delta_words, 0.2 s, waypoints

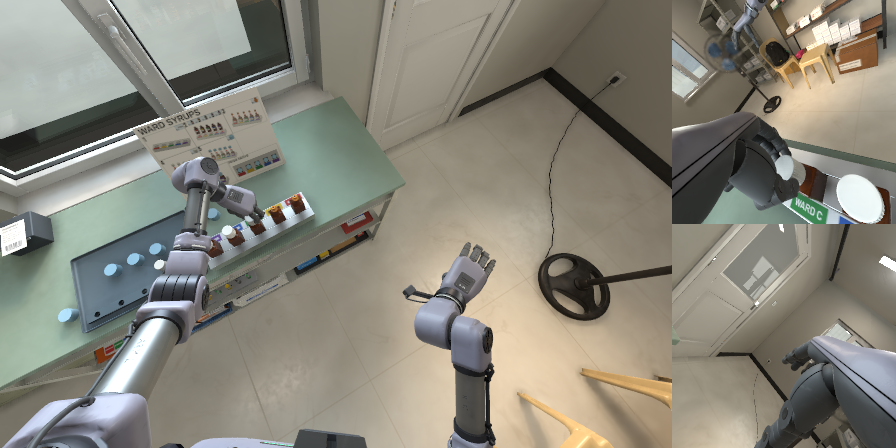R 325 671 142, 42 85 33, 49 -52 70, 96, tips 15 -12 123, 26 105 124, 5 106 125, -16 106 122, -40 102 103. L -285 780 326, 0 100 2, -98 -1 20, 26, tips 16 -27 124, 22 -68 125, 5 -67 125, -12 -43 56, -28 -40 51. Base. Camera 916, 0 93 36, 100 0 0

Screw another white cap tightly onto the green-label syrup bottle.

R right 0 tipaway 0t500500500i500500500r500500500 L right 1 tipnear 1 cw 23 close 15t501486496i499507498m500507498r500501500l500500500
